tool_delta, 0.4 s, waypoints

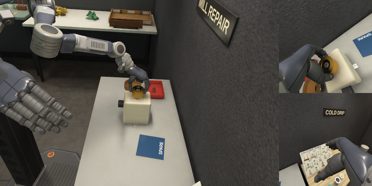R -158 298 329, 60 78 16, 58 -28 -77, 96, tips 15 -12 123, 21 106 124, 4 106 125, -13 107 122, -28 104 102. L 35 606 833, 0 100 1, -100 0 -4, 51, tips 17 -13 124, 25 -79 125, 6 -79 125, -10 -42 56, -22 -42 51. Base. Camera 800, 4 60 80, 100 -7 0

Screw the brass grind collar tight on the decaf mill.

R500499500500500500500 L500500500501500590485t500460489i497522496m500522493r500499500l501500500 B500500500
